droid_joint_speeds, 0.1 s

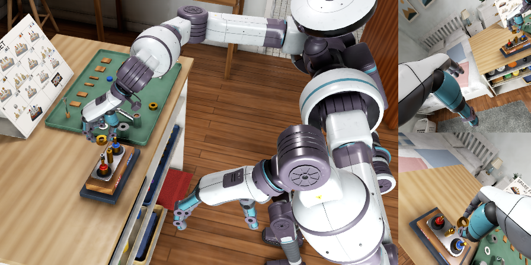R joints 124 4 -83 81 57 -82 66, 809 250 1006, -1 -1 -100, 98 20 -1, 14, tips 21 35 153, 23 84 155, 9 55 79. L joints 15 78 72 104 87 -108 3, 451 679 1229, 0 0 -100, -100 0 0, 119, tips 21 14 152, 30 -130 154, 6 -130 154. Torso joints 352. Camera 505 1171 1927, 0 -73 -68, -100 -6 6

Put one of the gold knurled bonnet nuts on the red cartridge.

[-0.02, -0.27, -0.01, -0.19, -0.05, -0.02, 0.08, 1.00, 0.000, 0.000, 0.000, 0.000, 0.000, 0.000, 0.000, 0.000, 0.000, 0.00, -0.01, 0.00, 0.02, 0.00, 0.00, 0.01, 0.00, 0.000, 0.000, 0.000, 0.000, 0.000, 0.000, 0.000, 0.000, 0.000, 0.008]
